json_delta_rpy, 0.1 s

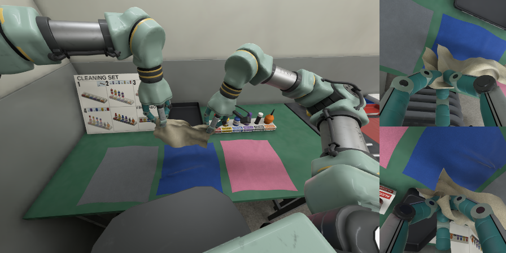R 415 -204 169, 7 26 -96, 11 96 26, 1, tips 0 -8 147, 8 6 147, -6 4 148. L 443 -30 223, 0 -1 -100, 61 -79 1, 1, tips 0 9 146, 7 -5 145, -7 -5 144. Base. Head -17 43. Camera 105 -26 506, 70 -22 -69, -30 -96 0

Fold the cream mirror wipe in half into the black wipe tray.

{"right": {"position": {"x": 0.8, "y": -1.2, "z": 1.2}, "rotation": {"roll": -2.8, "pitch": 0.6, "yaw": 0.4}, "grip": 0.27}, "left": {"position": {"x": -1.4, "y": 1.3, "z": -5.6}, "rotation": {"roll": 0.7, "pitch": 0.1, "yaw": 2.4}, "grip": 0.00}}
